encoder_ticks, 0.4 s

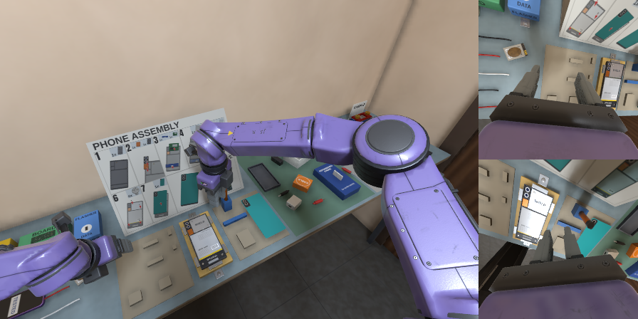R joints 110 16 62 79 89 86 -20, 554 -51 930, 1 0 -100, 76 -65 1, 25. L joints 141 55 26 136 47 57 85, 455 224 909, 49 -3 -87, 22 -96 15, 70. Torso joints 726. Base. Camera 132 -19 1450, 73 -17 -66, -22 -97 0
3297,2225,2749,2943,3058,3030,1825,25,3653,2669,2344,3601,2586,2696,3013,70,726,0,0,2048

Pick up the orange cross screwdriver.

3288,2208,2738,2803,3077,3084,1374,29,3653,2670,2343,3601,2585,2696,3013,70,726,0,0,2048
